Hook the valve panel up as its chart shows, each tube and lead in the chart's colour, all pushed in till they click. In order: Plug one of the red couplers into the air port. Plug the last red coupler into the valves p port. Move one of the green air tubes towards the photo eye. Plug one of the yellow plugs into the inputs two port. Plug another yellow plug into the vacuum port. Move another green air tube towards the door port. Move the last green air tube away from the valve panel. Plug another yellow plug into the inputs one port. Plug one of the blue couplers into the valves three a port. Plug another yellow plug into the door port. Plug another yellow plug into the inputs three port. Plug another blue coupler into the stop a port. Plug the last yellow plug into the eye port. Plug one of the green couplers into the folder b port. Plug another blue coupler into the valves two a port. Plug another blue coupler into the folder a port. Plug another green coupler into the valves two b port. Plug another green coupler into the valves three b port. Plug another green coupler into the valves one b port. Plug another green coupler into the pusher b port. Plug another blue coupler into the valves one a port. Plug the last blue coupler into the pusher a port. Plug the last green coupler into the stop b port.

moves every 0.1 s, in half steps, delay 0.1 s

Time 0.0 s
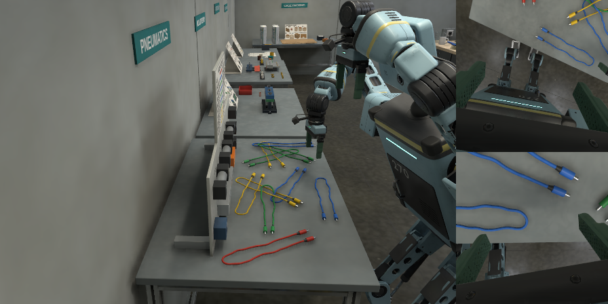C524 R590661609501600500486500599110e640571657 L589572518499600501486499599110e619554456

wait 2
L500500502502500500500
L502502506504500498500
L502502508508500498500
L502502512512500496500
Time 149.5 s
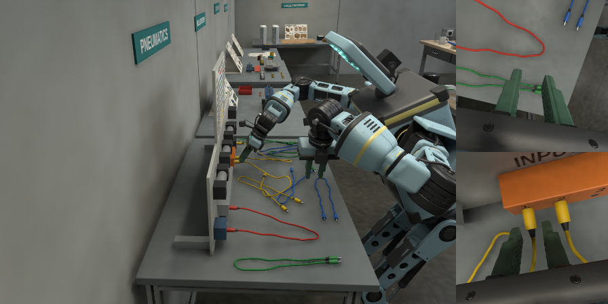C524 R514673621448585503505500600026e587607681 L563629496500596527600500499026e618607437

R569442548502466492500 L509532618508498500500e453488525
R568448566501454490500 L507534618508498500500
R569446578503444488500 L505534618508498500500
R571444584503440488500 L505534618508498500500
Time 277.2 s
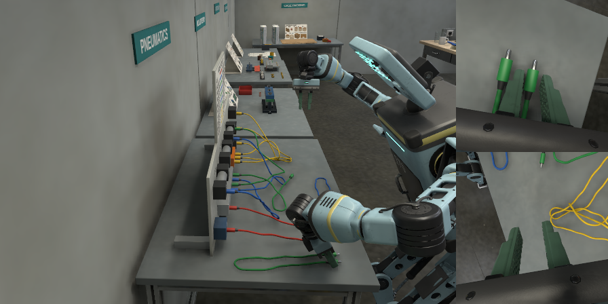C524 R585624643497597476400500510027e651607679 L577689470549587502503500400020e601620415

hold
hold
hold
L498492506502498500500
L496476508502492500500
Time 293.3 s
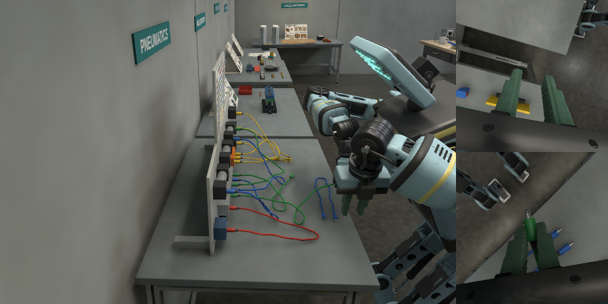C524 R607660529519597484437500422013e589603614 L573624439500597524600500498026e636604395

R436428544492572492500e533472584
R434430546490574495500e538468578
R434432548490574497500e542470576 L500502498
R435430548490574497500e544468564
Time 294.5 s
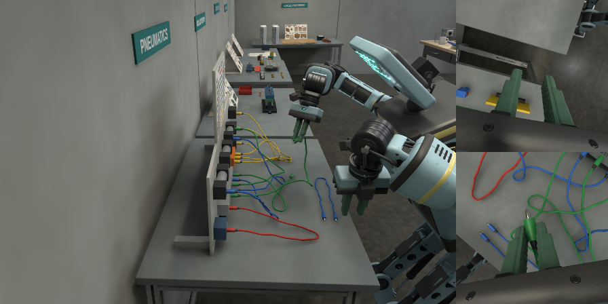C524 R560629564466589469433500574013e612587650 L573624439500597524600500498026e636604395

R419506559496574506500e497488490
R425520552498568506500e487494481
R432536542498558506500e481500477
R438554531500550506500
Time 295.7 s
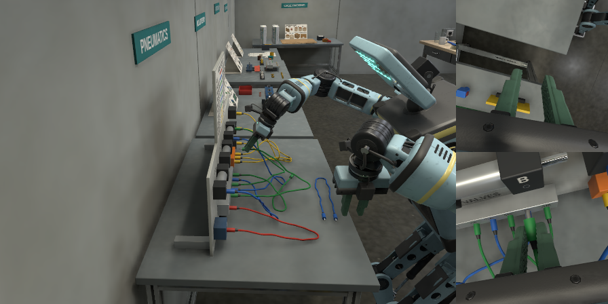C524 R516646583446584503507500600013e600592636 L573624439500597524600500498026e636604395

hold
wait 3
R500500498
hold
hold
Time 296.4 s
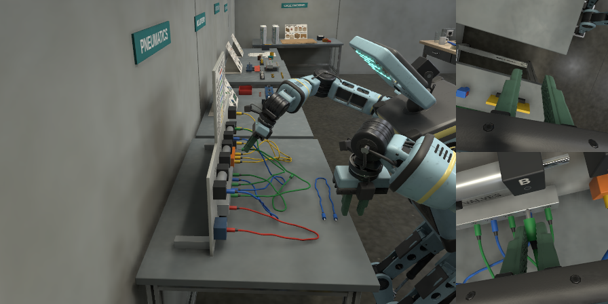C524 R516646582446584503507500600013e599592636 L573624439500597524600500498026e636604395

hold
R486496507
R475494511
R474496509
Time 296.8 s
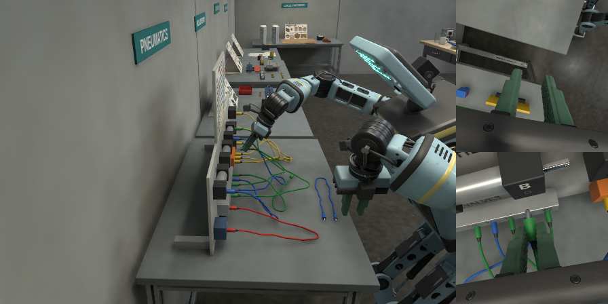C524 R514645583446584503507500600013e599593635 L573624439500597524600500498026e636604395

R480500505
R482502503
R484502501
R484500501502500502500
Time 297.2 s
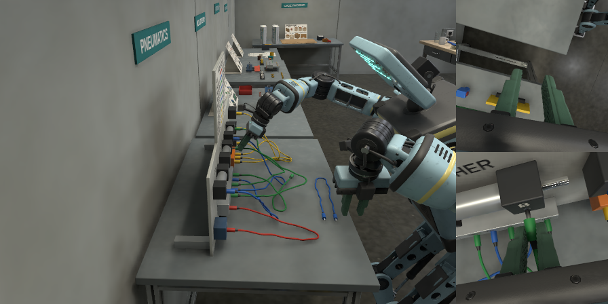C524 R509645584446584503507500600013e597594634 L573624439500597524600500498026e636604395

R484500501
R476500501500500504500
R472502502500500506500
R476502503
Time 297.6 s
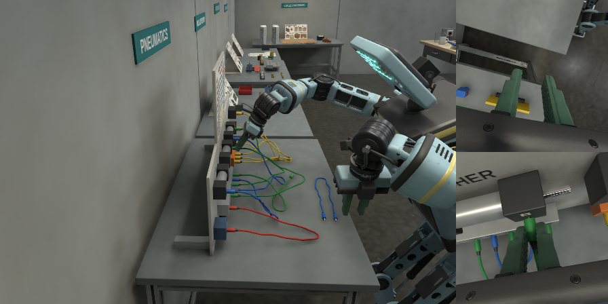C524 R507645584445584504507500600013e596595632 L574624439500597524600500498026e636604395

hold
hold
R494500502500500502500
R502498502498500500500
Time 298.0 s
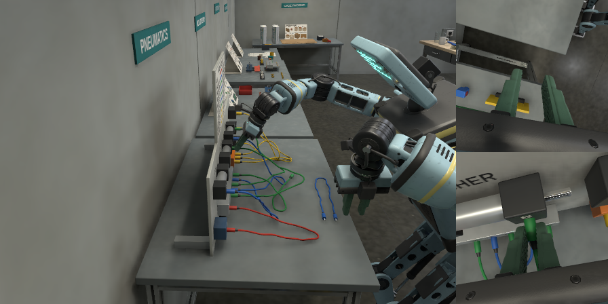C524 R507645584446584504507499600013e596595631 L574624439500597524600500498026e636604395

R504498500e504490504
R504498500500500500500
hold
hold
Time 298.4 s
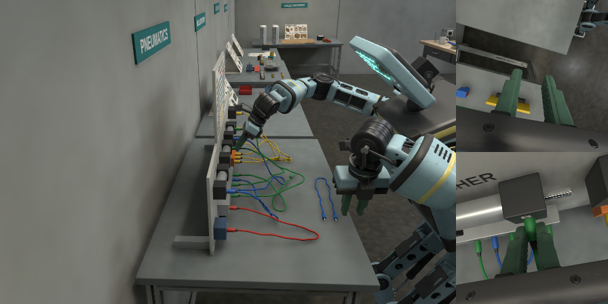C524 R507645584446584503506500600013e596594632 L573624439500597524600500498026e636604395

R504498500500500500515
R504498500500500500513
hold
hold
R502500500
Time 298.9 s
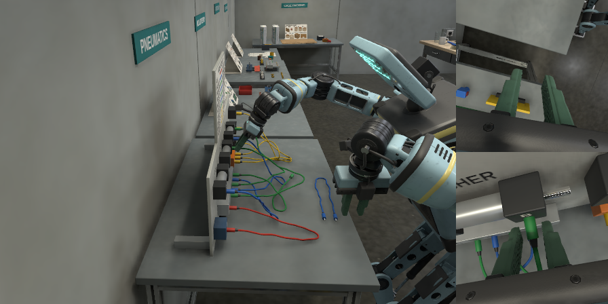C524 R507645584445584503506500600026e597594632 L574624439500597524600500498026e636604395

R512496499
R528490498
R552482491500496500500
R571482484500488498500
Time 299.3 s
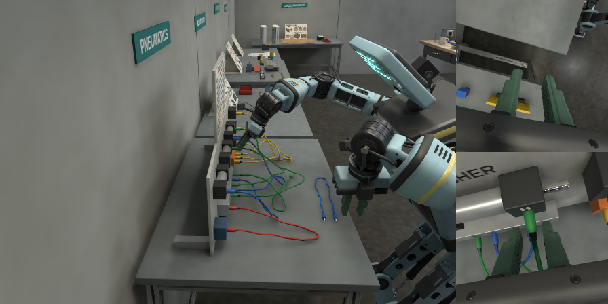C524 R510644584446584503506500600026e598593634 L573624439500597524600500498026e636604395

R580494468500474498500e528484539
R585514449500458498500
R589530435502444498500
R592538427502436498500
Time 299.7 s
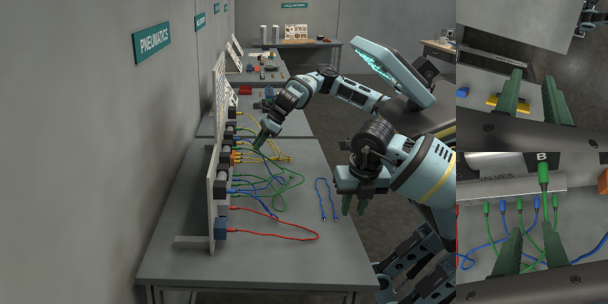C524 R527643577446584493487500599026e604590642 L574624439500597524600500498026e636604395

R596540423500434498500e507518520
R598540423500432498500e503516512
R596540423502432498500
R596540421502432498500
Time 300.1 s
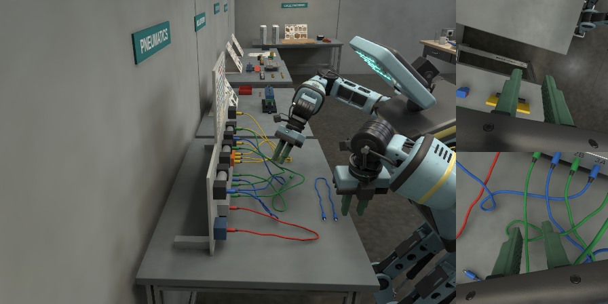C524 R547651561457585470443499582026e605594646 L573624439500597524600500498026e636604395

R596542421502432498500
R596542423502434498500e474524471
R594546425502436498500e470524464
R588556431502438498500e468532458
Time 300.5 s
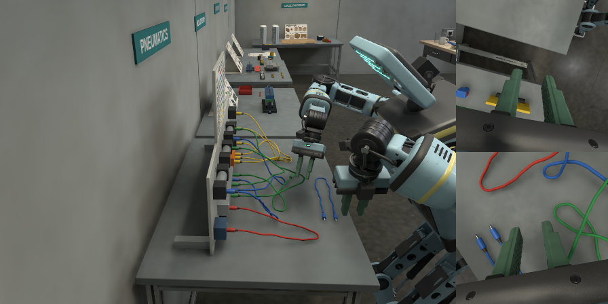C524 R568660544477586454410499544026e601600643 L573624439500597524600500498026e636604395

R567568446500452500500e470542458
R546574461500466500500e476540467
R527560481500482498500
R510536493500494500500
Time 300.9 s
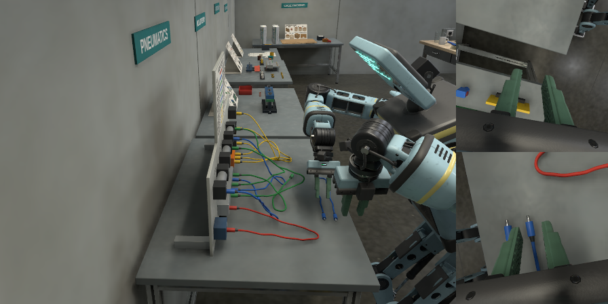C524 R584674532496587450400500508026e594608634 L573624439500597524600500498026e636604395

R502520500
hold
R498500500
hold
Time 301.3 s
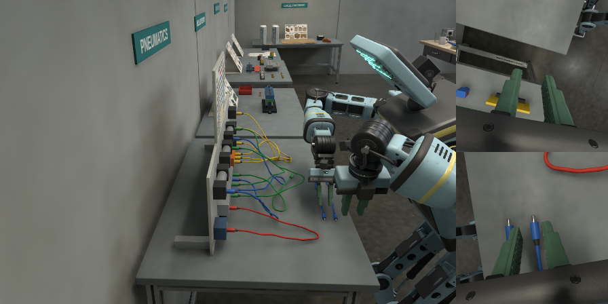C524 R585679531497587450400500505026e594610633 L573624439500597524600500498026e637604395

hold
hold
R500506500500506500500
R502514500500510500500
R502524502500510498500
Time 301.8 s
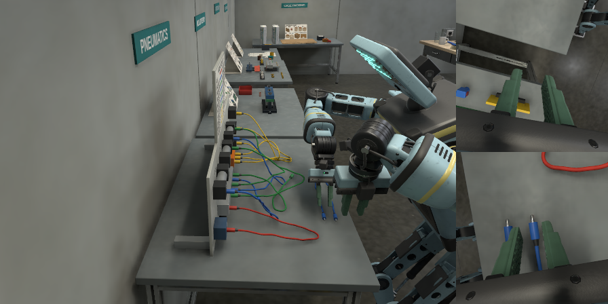C524 R585680531496587450400500508026e594611633 L573624439500597524600500498026e637604395

R502534502
R500540500500502500500
R500538500
R500528500
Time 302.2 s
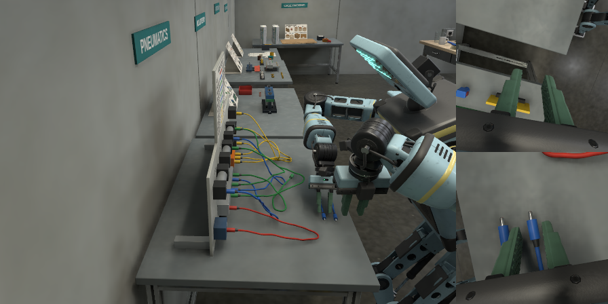C524 R585687531494587450401500511026e593615632 L573624439500597524600500498026e637604395

R500516500
R500508500
Re498494498
R500502500500500500474
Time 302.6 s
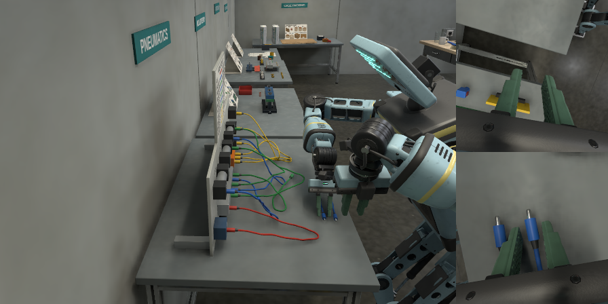C524 R585690531494586450401500512026e593618632 L573624439500597524600500498026e637604395

hold
hold
hold
hold
hold
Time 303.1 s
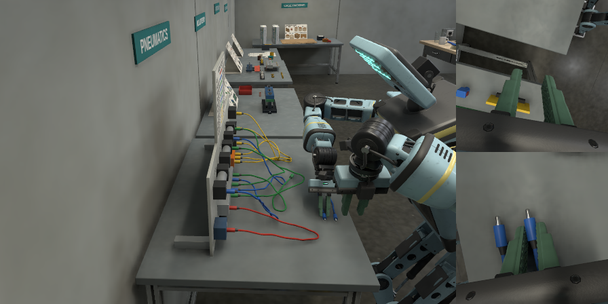C524 R585690531494587450401500512013e593617632 L573624439500597524600500498026e636604395

R496490500500506500500
R490476501500512500500
R484448499500522500500
R478426499500530500500
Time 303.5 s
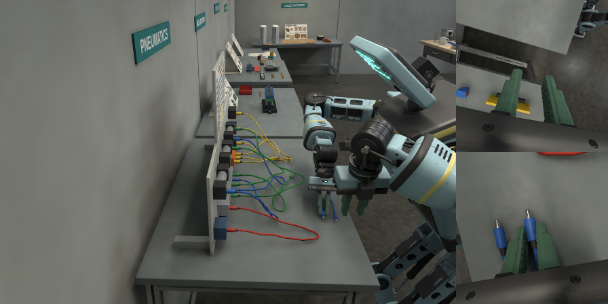C524 R584687531491587451402500518013e593616632 L573624439500597524600500498026e636604395

R472412500500538500500e504448496
R466408500500544500500e504442492
R454414501500550500500e503442486 Le500500500
R440422503500554500500e505448478
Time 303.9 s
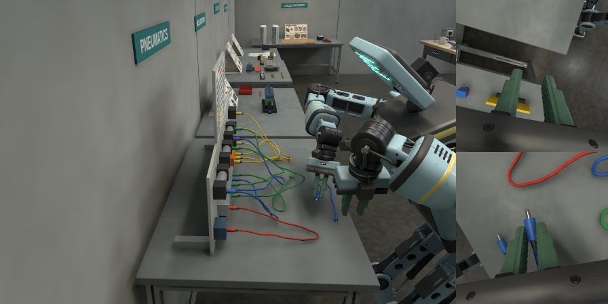C524 R577668531477587456412500547013e594606632 L573624439501597524600500498026e636605395

R422430506498562500500e500454472
R416446509500566498500e496464460
R410446509500568500500e495462452
R412450509500568502500 L500500500
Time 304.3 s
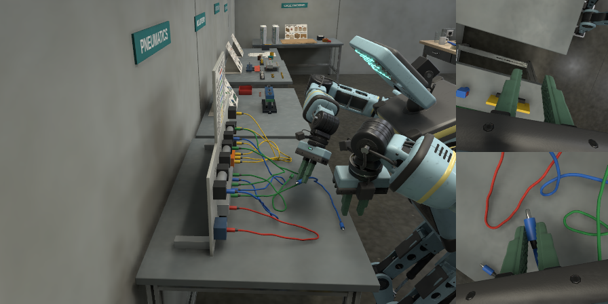C524 R560654533459587471443500582013e594595626 L573624439500597524600500498026e636604395

R410464507500562502500
R410488507500552500500
R410516505500540500500e485514445
R410536503500532502500e485526451
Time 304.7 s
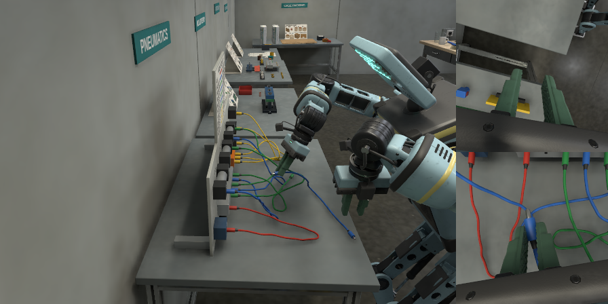C524 R540648534451587491483500599013e592592614 L573624439500597524600500498026e636604395

R410548503500526502500e483538447
R414554503500522502500e483542447
R428564502500516502500e488550455
R442570501500510502500e490552460
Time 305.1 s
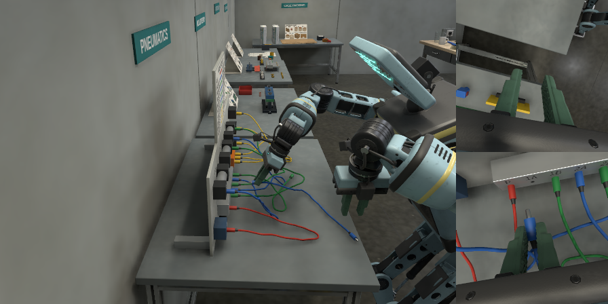C524 R521658535449586501503500600013e588599602 L573624439500597524600500498026e636604395

R460580502500506500500e492552470
R474580501e495548480
R486562501
R490536501
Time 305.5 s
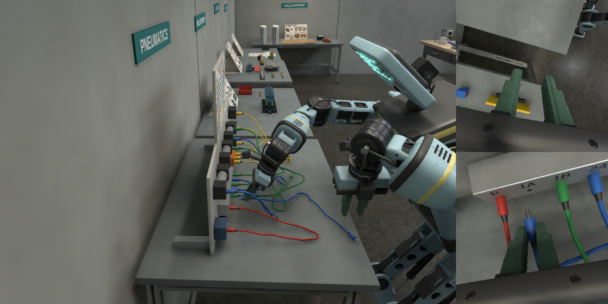C524 R514674535450586504507500600013e586610595 L573624439500597524600500498026e636604395

R496518500
hold
hold
hold
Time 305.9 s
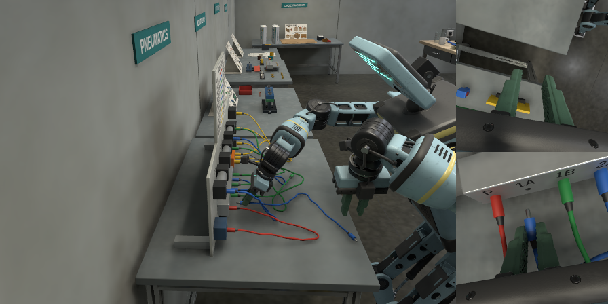C524 R513677535449586503506500600013e586613594 L573624439500597524600500498026e636604395

hold
R488498505
R474496509500500502500
R474498509
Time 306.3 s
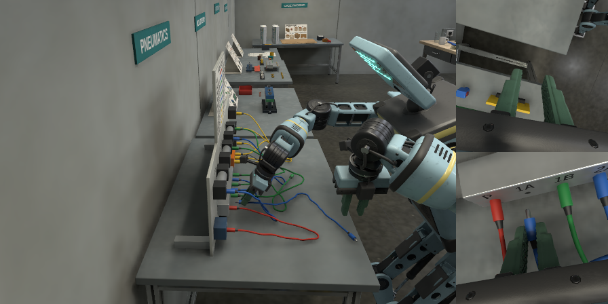C524 R511677536449586503506500600013e586613594 L573624439500597524600500498026e636604395

R480500505
R484502503
R484504503
R484502501
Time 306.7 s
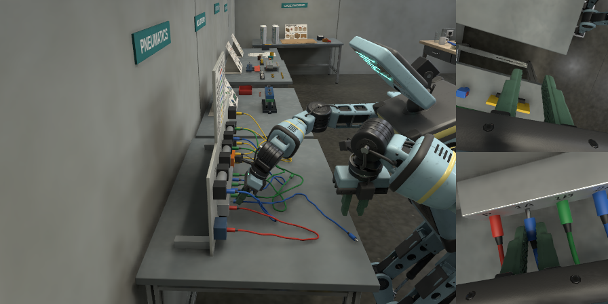C524 R507677537449586503506500600013e586615592 L573624439500597524600500498026e636604395

R484502501500500502500
R476502503500500504500
R472502504500500506500
R476502503
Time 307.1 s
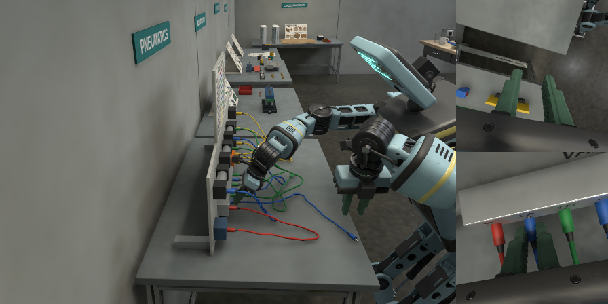C524 R504677537448585503506500600013e586617589 L574624439500597524600500498026e636604395

hold
hold
R492502502500500502500
R502500502500500500500
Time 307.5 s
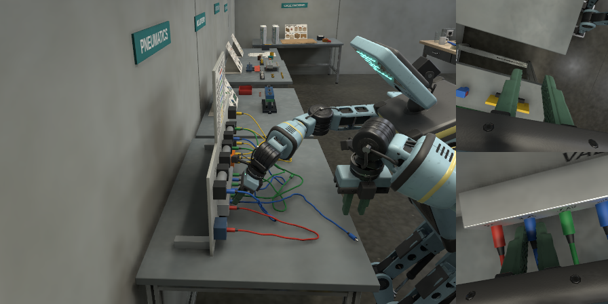C524 R504677537448586504507500600013e587617588 L574624439500597524600500498026e636604395

R504500500
R504500500
hold
R504500500500500498500
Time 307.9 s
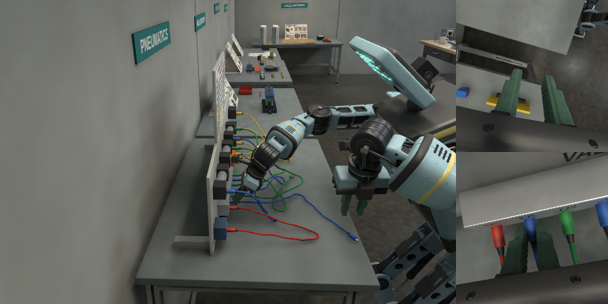C524 R504677537448585503506500600013e586617590 L573624439500597524600500498026e636604395

hold
hold
R504500500500500500514
hold
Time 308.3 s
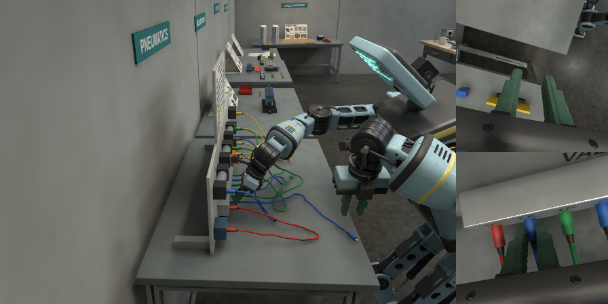C524 R504677537448586503506500600013e586617590 L573624439500597524600500498026e636604395

hold
hold
hold
R502492500
R506478500
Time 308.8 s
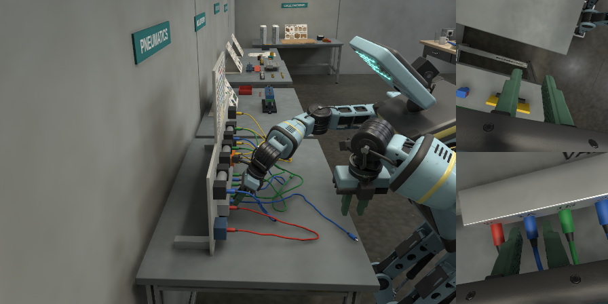C524 R504677537448586503506500600027e586617590 L573624439500597524600500498026e636604395

R510456499e501466510
R516440499e503454516
R520430499e503454516
R524430497500496498500e505456520
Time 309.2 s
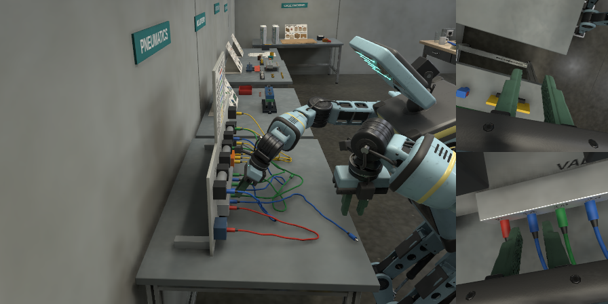C524 R507667537448586503506500600027e587610592 L573624439500597524600500498026e636604395

R538444490500484498500
R555460481500470500500
R579478472500452500500
R598492463500438500500e506480566
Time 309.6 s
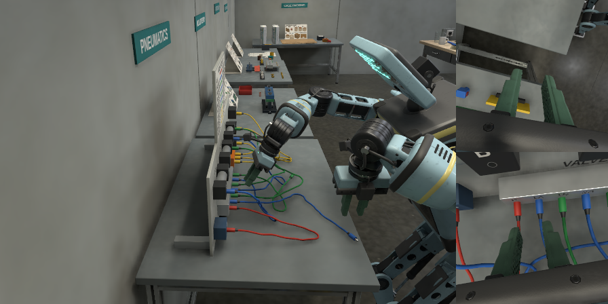C524 R517655534449586495490500599027e588602600 L573624439500597524600500498026e636604395

R608500456500430500500
R614502454502426500500
R616502454502426498500
R616500454500426498500e504506528
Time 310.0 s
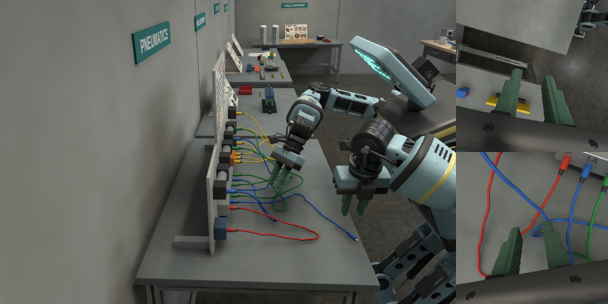C524 R541655525458586470441499581027e589600613 L573624439500597524600500498026e636604395

R614502454500424498500e501510516
R616502454500424500500e498516508
R616502452500424500500e496518494
R616504452500424498500
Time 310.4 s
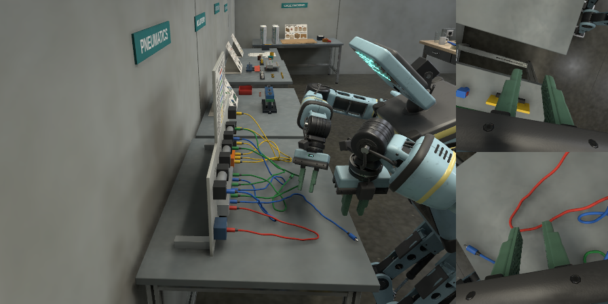C524 R566655515480586453407499537027e590602617 L573624439500597524600500498026e636604395

R616516452502426498500
R612532456502428500500
R600550460500434500500e488548457
R582570467500446500500e490552457
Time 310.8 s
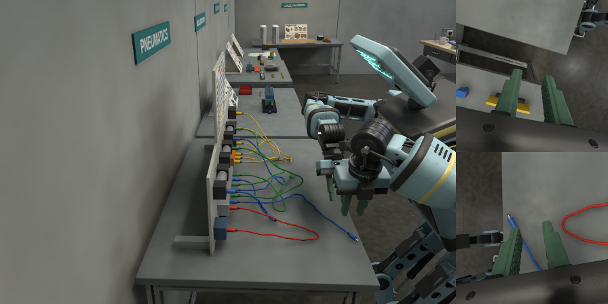C524 R590660505508587451401499483027e587608611 L573624439500597524600500498026e637604395

R555580477500464500500e494552464
R529574486500480500500e499544476
R512556495e499532490
R502536500e500520498
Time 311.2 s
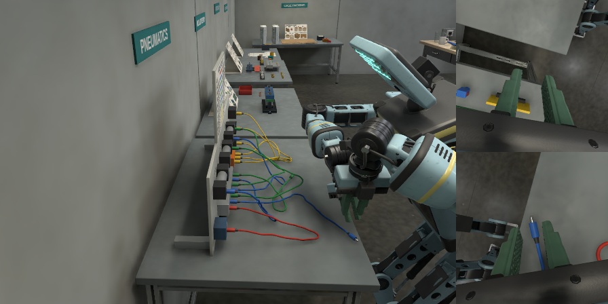C524 R601676501520587454408500460027e586619603 L573624439500597524600500498026e636604395

R498518502
hold
R500500500
hold
R500500500
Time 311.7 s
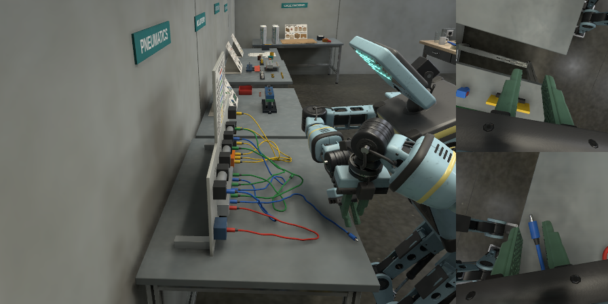C524 R601679501520587454408500460027e586622603 L573624439500597524600500498026e636604395

R502506500500498500500
R502512500
R502524500500498498500
R502534500
R500540500
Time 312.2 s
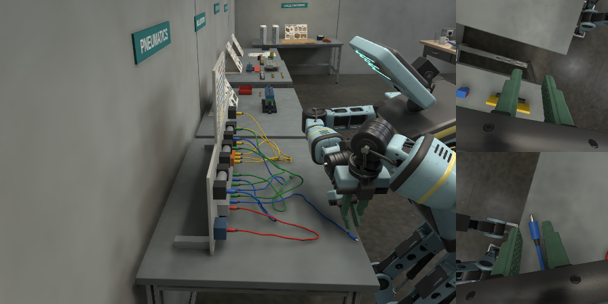C524 R601682501521587454409500459027e586624603 L573624439500597524600500498026e636604395

R500538500
R500528500
R500516500
R500508500
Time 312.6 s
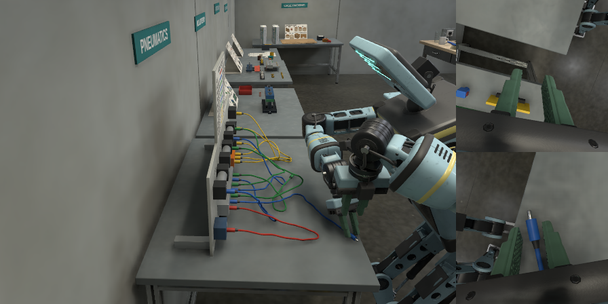C524 R601690501521586454409500459027e587629602 L573624439500597524600500498026e636604395

hold
R500502500500500500474
hold
hold
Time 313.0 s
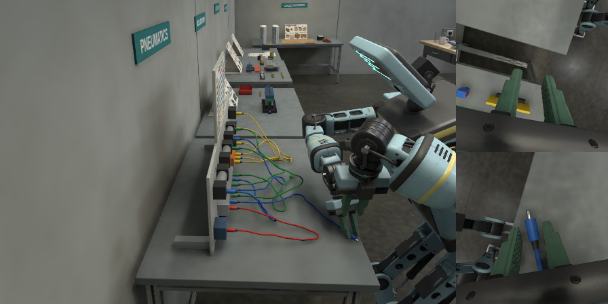C524 R601690501521586454409501459025e587629602 L573624439500597524600500498026e636604395

hold
hold
hold
R494492502500504502500
R490476507500510502500e499476510
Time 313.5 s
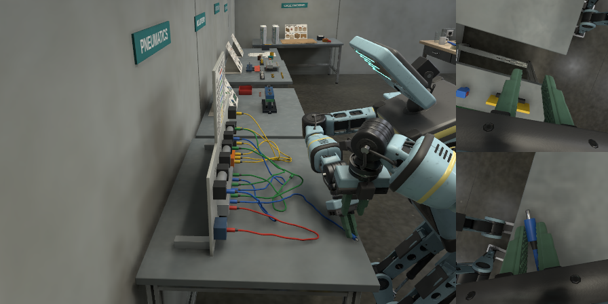C524 R601690501521586454409500459013e587629602 L573624439500597524600500498026e636604395

R483452515500520500500e497458524
R473432521500528500500e500448530
R469418526500534498500e502444538
R465408528500536498500e506438538
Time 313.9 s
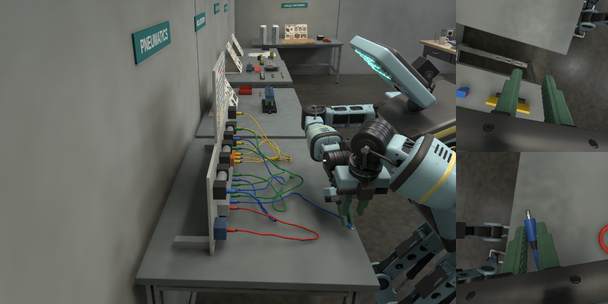C524 R596678505512587451403500475013e586621607 L573624439500597524600500498026e636604395

R464410530500538500500e508436540
R460412532500542500500
R454422539500548500500
R446426545500552500500
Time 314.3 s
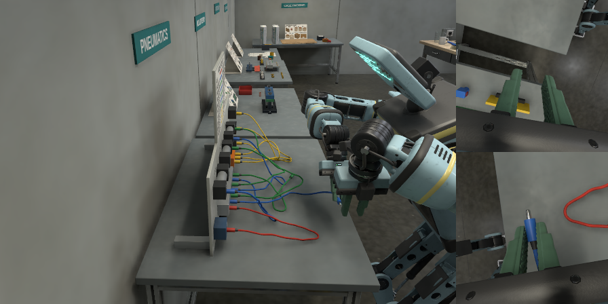C524 R588659511497586450400500506013e588608615 L573624439500597524600500498026e636604395

R439436551500556500500
R435444556500560498500e524446533
R433446556500562498500
R433446556500562500500
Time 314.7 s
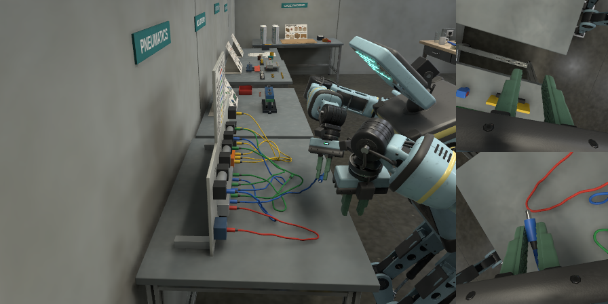C524 R575645523476586456412501548013e593596624 L573624439500597524600500498026e636604395

R431446556502562500500
R431446558502562500500
R431456556500560500500
R429470552500560500500e510470491
